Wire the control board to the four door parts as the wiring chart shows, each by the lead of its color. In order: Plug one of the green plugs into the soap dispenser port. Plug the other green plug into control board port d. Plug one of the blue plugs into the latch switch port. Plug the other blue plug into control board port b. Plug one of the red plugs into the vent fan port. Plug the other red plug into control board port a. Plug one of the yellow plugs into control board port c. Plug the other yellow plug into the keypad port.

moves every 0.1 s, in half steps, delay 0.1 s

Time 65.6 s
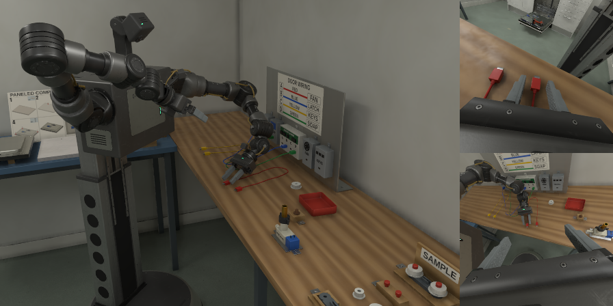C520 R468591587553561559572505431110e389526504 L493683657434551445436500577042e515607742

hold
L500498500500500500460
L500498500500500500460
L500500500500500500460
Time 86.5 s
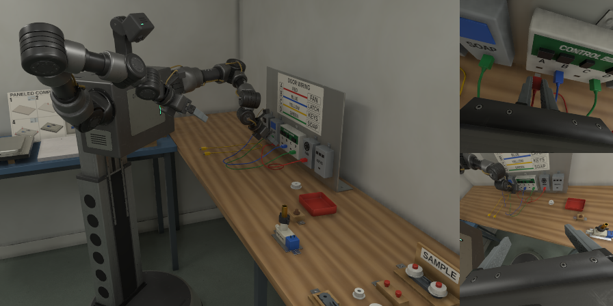C520 R468591587553561559572505431110e389527504 L552665725566571523533500406017e503584762

hold
hold
L510500502
L518500504
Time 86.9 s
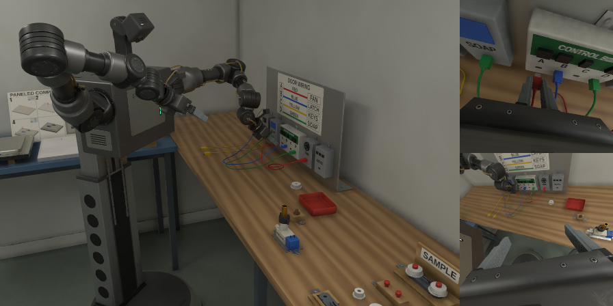C520 R468591587553561559572505431110e389527504 L552664724566571523533500406017e503584762

L522500505
L521498507501500498500
L518500508
L520502509
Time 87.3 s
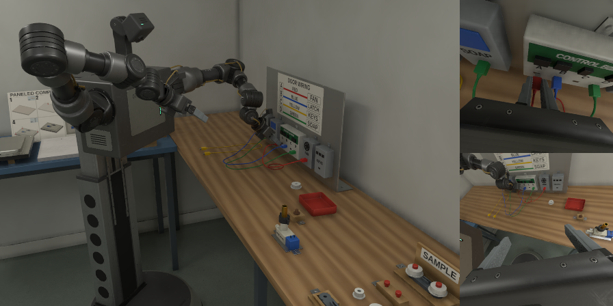C520 R468591587553561559572505431110e389527504 L556665725566571523533500406017e502584763

L527504512
L533504514
hold
L527504512
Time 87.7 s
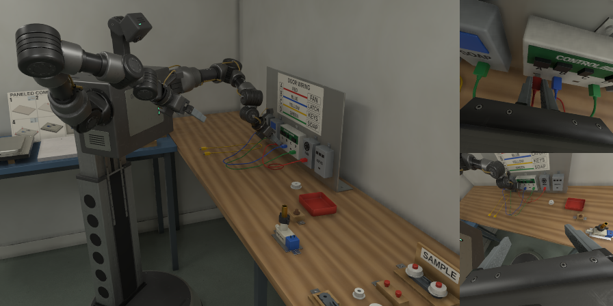C520 R467590586553560559572504431110e389527504 L556664725566572522532500405018e500584765

L506504501
L495502498e506492492
Le505492493
L495500496
